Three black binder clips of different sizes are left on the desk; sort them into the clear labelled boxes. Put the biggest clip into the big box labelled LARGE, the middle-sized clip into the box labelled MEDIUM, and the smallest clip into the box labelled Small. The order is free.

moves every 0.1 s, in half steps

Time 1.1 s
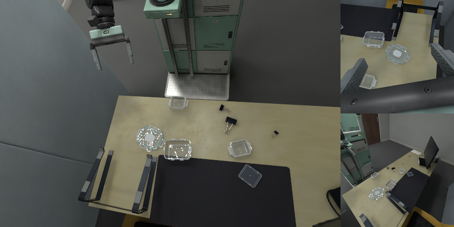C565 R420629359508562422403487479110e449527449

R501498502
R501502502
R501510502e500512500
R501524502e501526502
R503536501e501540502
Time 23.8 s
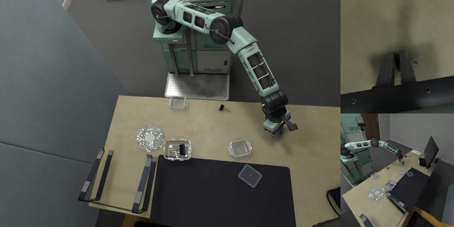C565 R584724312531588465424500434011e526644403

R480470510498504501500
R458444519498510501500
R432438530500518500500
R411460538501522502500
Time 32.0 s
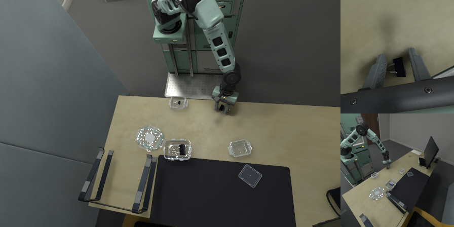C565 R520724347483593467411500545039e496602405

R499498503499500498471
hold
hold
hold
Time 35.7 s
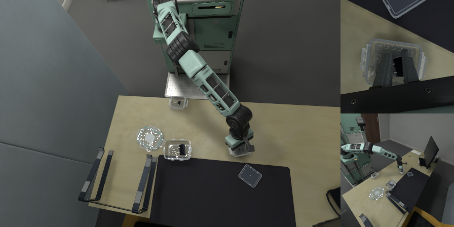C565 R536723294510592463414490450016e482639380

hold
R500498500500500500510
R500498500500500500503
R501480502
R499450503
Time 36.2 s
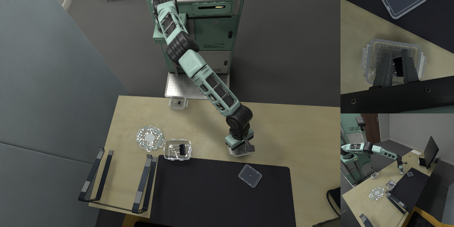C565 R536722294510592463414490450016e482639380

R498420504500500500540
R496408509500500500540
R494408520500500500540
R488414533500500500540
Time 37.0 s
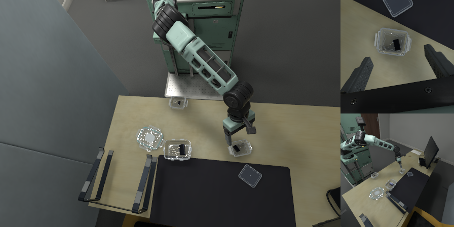C565 R532693303511592463414490450100e474615388

R500496507501500502521
hold
hold
hold
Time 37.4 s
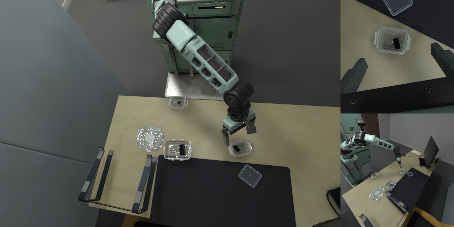C565 R532693303510592463414489450110e474615388

hold
hold
hold
hold
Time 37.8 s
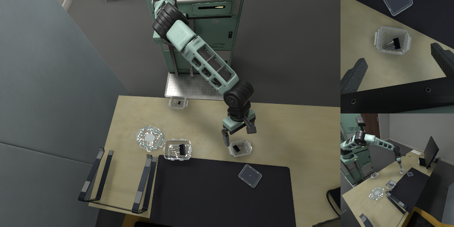C565 R532693303510592463414489450110e474615388

hold
hold
hold
hold
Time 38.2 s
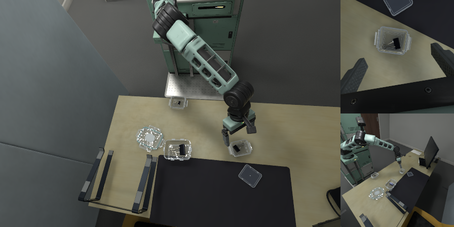C565 R532693303510592463414489450110e474615388

done
